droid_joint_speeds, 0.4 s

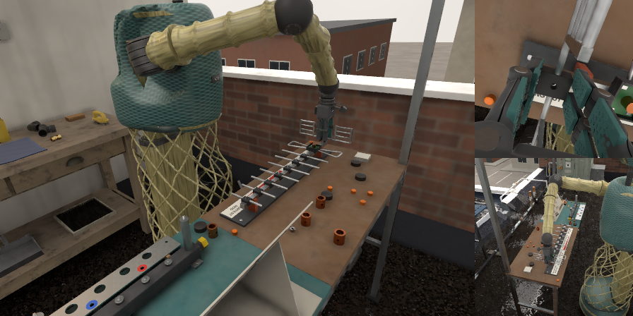R joints 105 -6 55 94 -75 -53 101, 603 254 106, 0 0 -100, -18 -98 0, 35. Torso joints 810. Base. Camera 888 -1019 616, -46 77 -44, 87 49 -5

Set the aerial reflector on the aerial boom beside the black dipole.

[-0.04, -0.03, -0.05, -0.03, -0.02, 0.05, 0.01, 0.78, 0.000, 0.000, 0.000, 0.000]
